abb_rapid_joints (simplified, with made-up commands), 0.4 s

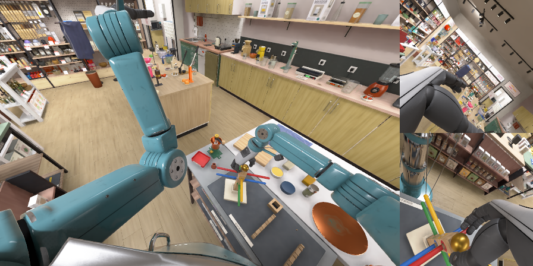R joints 53 27 -62 74 73 -79 -71, 465 -159 291, 14 -28 -95, -28 91 -31, 44, tips 15 17 124, 24 76 125, 7 77 125. L joints 55 -24 8 114 -44 -67 84, 569 267 835, 99 -15 5, -15 -99 0, 96, tips 15 12 123, 21 -106 124, 4 -106 125. Torso joints 690. Base. Camera 92 11 852, 72 9 -69, 13 -99 0
T_ROB_R: MoveAbsJ [52.7,26.6,-62.1,74.0,72.9,-79.4,-71.0], v10, fine, tool0;
T_ROB_R: g_MoveTo 44.1;
T_ROB_R: Set_thumb [15.0,17.5,124.4];
T_ROB_R: Set_index [23.5,76.1,125.2];
T_ROB_R: Set_middle [6.7,76.9,125.1];
T_ROB_L: MoveAbsJ [55.5,-23.5,8.0,114.0,-43.7,-67.1,83.9], v10, fine, tool0;
T_ROB_L: g_MoveTo 96.0;
T_ROB_L: Set_thumb [15.1,12.0,123.1];
T_ROB_L: Set_index [21.2,-105.6,124.2];
T_ROB_L: Set_middle [4.1,-106.2,125.3];
Set_torso [690.1];
Set_base [0.0,0.0,0.0];

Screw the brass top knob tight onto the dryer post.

T_ROB_R: MoveAbsJ [58.3,21.7,-68.6,65.5,77.9,-92.0,-120.2], v100, fine, tool0;
T_ROB_R: g_MoveTo 43.9;
T_ROB_R: Set_thumb [15.0,17.6,124.4];
T_ROB_R: Set_index [23.5,76.2,125.1];
T_ROB_R: Set_middle [6.8,76.8,125.1];
T_ROB_L: Set_thumb [15.1,11.9,123.1];
Set_base [0.1,0.1,0.0];
